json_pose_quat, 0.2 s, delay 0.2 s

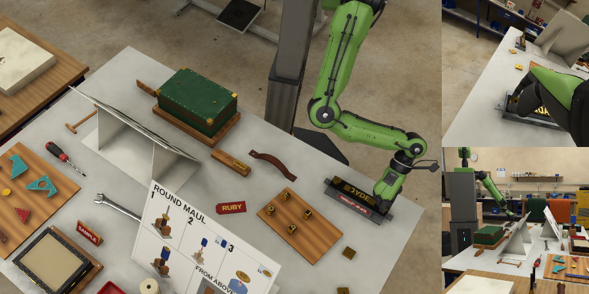R 307 -492 866, 14 -10 -99, -53 -85 2, 7, tips 17 31 124, 17 62 125, 6 45 62, -10 43 55. Base. Camera 15 -1294 2150, -18 56 -81, 96 29 -1
{"arm": {"position": [0.307, -0.492, 0.866], "rotation": [0.031, 0.958, -0.275, 0.081], "gripper": 0.007, "thumb": [0.017, 0.031, 0.124], "index": [0.017, 0.062, 0.125], "middle": [0.006, 0.045, 0.062], "ring": [-0.010, 0.043, 0.055]}, "base": [0.000, 0.000, 0.000]}

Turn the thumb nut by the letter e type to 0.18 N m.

{"arm": {"position": [0.300, -0.489, 0.866], "rotation": [0.032, 0.956, -0.280, 0.077], "gripper": 0.000, "thumb": [0.017, 0.030, 0.124], "index": [0.017, 0.060, 0.125], "middle": [0.006, 0.045, 0.063], "ring": [-0.010, 0.043, 0.056]}}
